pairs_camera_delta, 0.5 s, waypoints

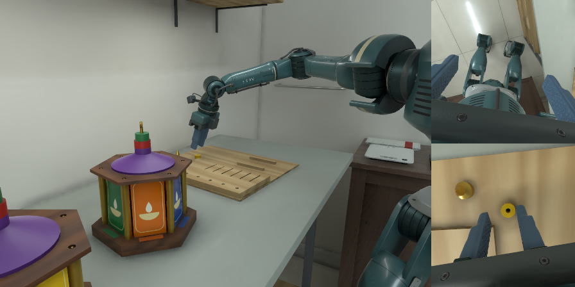R -62 2 1093, -27 88 39, 49 -22 84, 34. L 236 -204 358, -1 97 26, -48 -23 85, 110. Base. Camera 345, 1 -97 -26

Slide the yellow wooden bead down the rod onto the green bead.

R: position x=+2 y=+10 z=+9 rotation rx=+0.2 ry=+0.3 rz=+0.1 | L: position x=+0 y=+0 z=+0 | base forward=+0 left=+0 turn_left=+0.0
